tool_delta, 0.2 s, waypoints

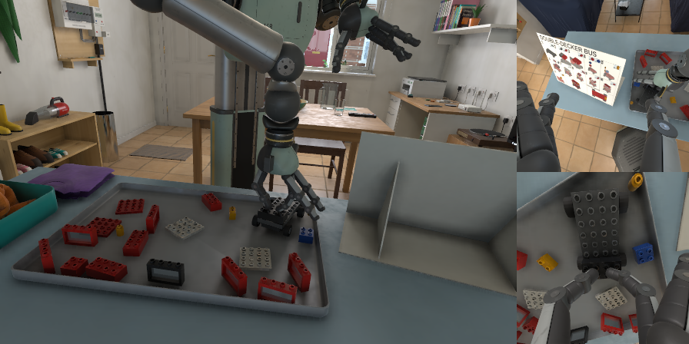R 57 337 627, 1 100 -1, 90 -2 -44, 10, tips 0 -16 144, 23 103 129, 0 12 145, -23 103 129. L 255 16 750, 19 77 -61, -98 22 -3, 126, tips 0 76 145, 23 -103 129, 0 -74 147, -23 -103 129. Base. Camera 410, 2 38 92, 100 -6 0

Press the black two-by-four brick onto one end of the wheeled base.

R500500516500500500504t500499501i500500500m500501501r500500500 L501500501500500500500t500500500i500501500r500501500 B500500500
